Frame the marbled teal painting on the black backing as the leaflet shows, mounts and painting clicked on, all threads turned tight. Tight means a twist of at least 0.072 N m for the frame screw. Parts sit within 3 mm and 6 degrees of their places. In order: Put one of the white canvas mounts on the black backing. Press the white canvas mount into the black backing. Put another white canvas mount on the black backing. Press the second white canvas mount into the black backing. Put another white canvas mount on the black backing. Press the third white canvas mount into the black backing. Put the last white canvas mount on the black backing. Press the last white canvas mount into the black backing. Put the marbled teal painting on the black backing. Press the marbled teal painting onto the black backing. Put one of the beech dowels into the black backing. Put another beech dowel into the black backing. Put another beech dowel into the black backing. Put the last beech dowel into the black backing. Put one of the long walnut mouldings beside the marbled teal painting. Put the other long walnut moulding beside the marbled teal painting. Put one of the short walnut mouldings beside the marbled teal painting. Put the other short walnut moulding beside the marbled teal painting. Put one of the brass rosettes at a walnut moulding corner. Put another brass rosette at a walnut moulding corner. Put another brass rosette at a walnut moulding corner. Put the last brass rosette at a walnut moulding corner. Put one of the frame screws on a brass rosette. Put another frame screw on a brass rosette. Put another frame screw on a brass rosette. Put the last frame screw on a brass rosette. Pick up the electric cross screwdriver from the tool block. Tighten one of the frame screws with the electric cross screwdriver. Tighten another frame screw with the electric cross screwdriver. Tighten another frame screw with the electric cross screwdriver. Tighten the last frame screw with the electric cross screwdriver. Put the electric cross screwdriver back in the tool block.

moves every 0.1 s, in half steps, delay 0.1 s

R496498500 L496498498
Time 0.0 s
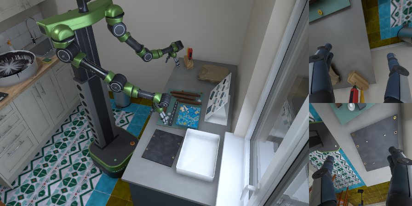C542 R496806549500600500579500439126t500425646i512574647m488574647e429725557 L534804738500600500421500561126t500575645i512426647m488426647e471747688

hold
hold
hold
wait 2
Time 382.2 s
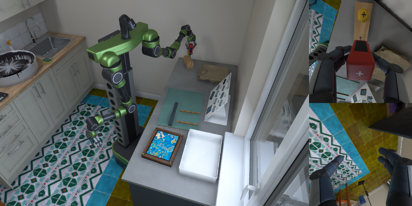C542 R369857529518594470576468443084t500449646i512550647m488550647e434813593 L588800804499600499599501511035t500526644i512473646m488473646e527770733

L497550496
L497552496
L497550496
L498534499
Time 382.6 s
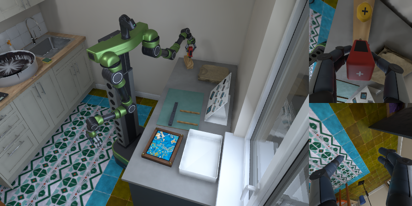C542 R369857529518594470576468443084t500449646i512550647m488550647e434813593 L588808804499600499599501511035t500526644i512473646m488473646e526773732

hold
hold
hold
hold
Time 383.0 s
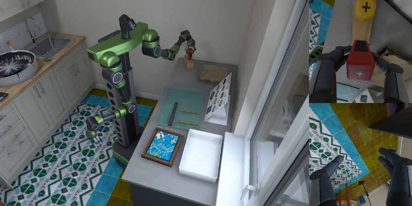C542 R369857529518594470576468443084t500449646i512550647m488550647e434813593 L588812804499600499599501511035t500526644i512473646m488473646e526774731

L499498497t500478493i500520494m500521493
Lt500492498i500507498m500507498
Lt500501500i500499500m500499500
Lt500502500i500498500m500498500
Lt500503500i500497500m500497500
Lt500503500i500496500m500496500
Lt500508500i500493500m500493500
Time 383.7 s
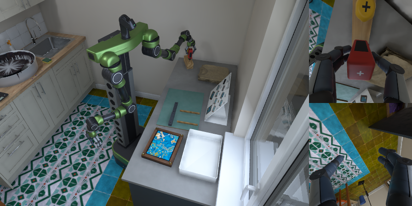C542 R369858529518594471576468443084t500449646i512550647m488550647e434813593 L589812804500600499599501511043t500530645i512470646m488470647e526774731

hold
Lt500505501
hold
L498494499
L498470499
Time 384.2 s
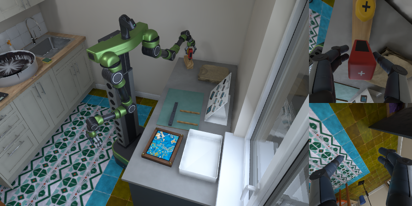C542 R369858529518594471576468443084t500449646i512550647m488550647e434813593 L588812804500600499599501511055t500537645i512464646m488464647e526774731

L498442499
L498412499
L496396498
L498386499
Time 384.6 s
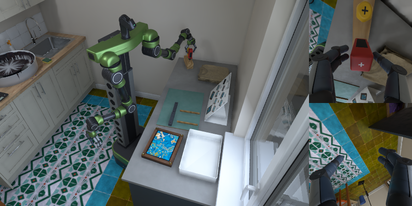C542 R369858529518594470576468443084t500449646i512550647m488550647e434813593 L589804804500600499599500511055t500537646i512464646m488464647e527771733

L496386498
L498388499
L499400497
L499428497
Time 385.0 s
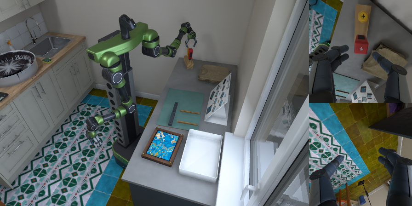C542 R369858529518594470576468443084t500449646i512550647m488550647e434813593 L588786804500600499599500511055t500537646i512464646m488464647e529764736

hold
hold
hold
L498496499
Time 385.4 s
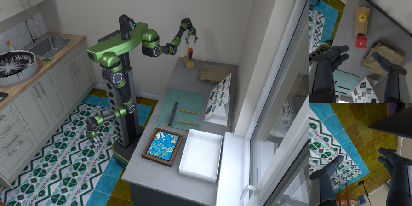C542 R369858529518594471576468443084t500449646i512550647m488550647e434813593 L588780804500600499599501511055t500537646i512464646m488464647e530762737

hold
hold
hold
hold
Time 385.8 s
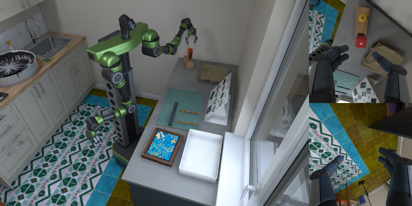C542 R369858529518594471576468443084t500449646i512550647m488550647e434813593 L588780804500600499599501511055t500537646i512464646m488464647e530761737

hold
hold
hold
hold
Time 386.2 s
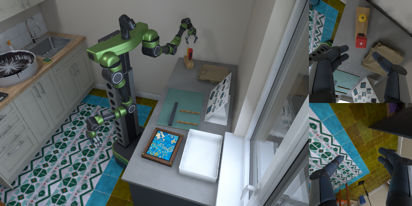C542 R369858529518594471576468443084t500449646i512550647m488550647e434813593 L588780804500600499599501511055t500537646i512464646m488464647e530761737

done
